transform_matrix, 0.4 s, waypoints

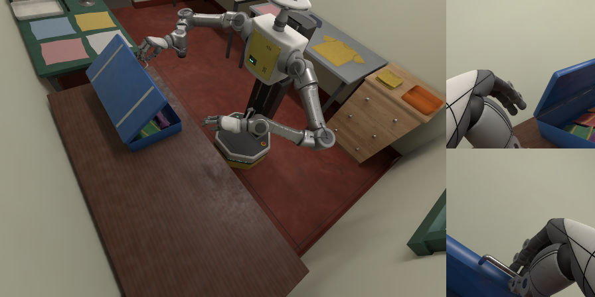R 708 -294 1090, 76 -3 -65, 65 -3 76, 5, tips 16 38 135, 25 59 135, 6 60 135, -11 44 68. L 632 209 1023, 39 -58 -72, -74 27 -62, 59, tips 12 -13 134, 26 -88 135, 7 -89 135, -11 -43 72. Base. Camera 1035 658 1776, -42 -35 -84, -78 61 14
right matrix: 0.041 0.645 0.763 0.708 0.999 -0.026 -0.033 -0.294 -0.002 0.763 -0.646 1.090; gripper: 0.005; thumb: 0.016 0.038 0.135; index: 0.025 0.059 0.135; middle: 0.006 0.060 0.135; ring: -0.011 0.044 0.068
left matrix: -0.549 -0.741 0.387 0.632 -0.769 0.266 -0.581 0.209 0.327 -0.616 -0.716 1.023; gripper: 0.059; thumb: 0.012 -0.013 0.134; index: 0.026 -0.088 0.135; middle: 0.007 -0.089 0.135; ring: -0.011 -0.043 0.072
base: 0.000 0.000 0.000

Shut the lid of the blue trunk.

right matrix: 0.041 0.628 0.777 0.701 0.999 -0.026 -0.032 -0.294 0.000 0.778 -0.629 1.081; gripper: 0.000; thumb: 0.018 0.043 0.134; index: 0.025 0.058 0.135; middle: 0.007 0.059 0.135
left matrix: -0.549 -0.741 0.387 0.631 -0.769 0.266 -0.581 0.209 0.328 -0.616 -0.716 1.023; thumb: 0.013 -0.014 0.134; index: 0.026 -0.087 0.135; middle: 0.007 -0.088 0.135; ring: -0.011 -0.043 0.071
